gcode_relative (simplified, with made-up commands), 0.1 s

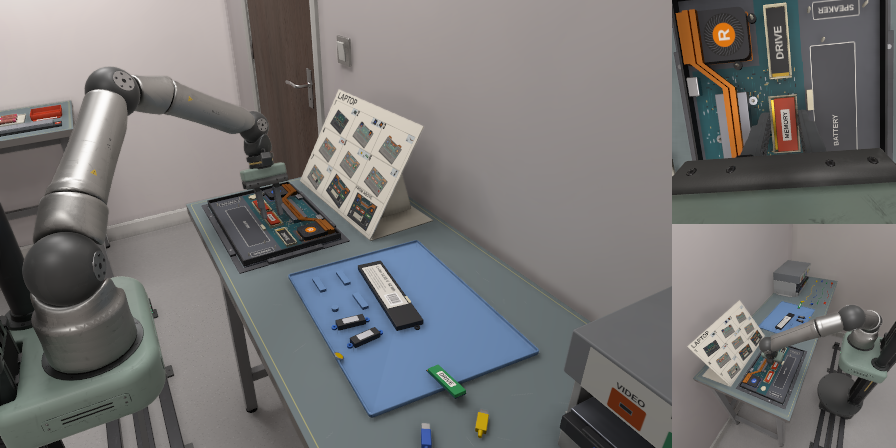R 483 345 40, 0 -32 -95, -100 -1 0, 32. Base. Camera 166 -793 648, 35 80 -49, 90 -42 -5

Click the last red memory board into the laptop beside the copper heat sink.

G91 G1 X-0.8 Y1.0 Z-2.7
